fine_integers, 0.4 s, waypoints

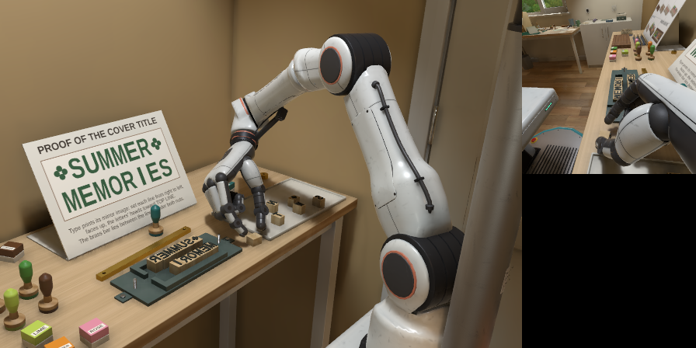R 467 -46 42, -62 12 -77, 14 99 4, 14, tips 21 42 176, 22 92 178, 9 62 105, -14 57 93, -30 55 84. Base. Camera -209 731 571, 60 -71 -37, -75 -66 5
46735,-4585,4163,-1542,-24517,-1053,1408,2145,4160,17598,2173,9196,17800,923,6200,10477,-1428,5717,9342,-3042,5514,8424,0,0,0

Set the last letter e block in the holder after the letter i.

46534,-4932,3475,-671,-24458,-654,1428,2083,4096,17683,2128,9162,17847,909,6200,10586,-1428,5726,9310,-3008,5572,8460,-8,7,-1
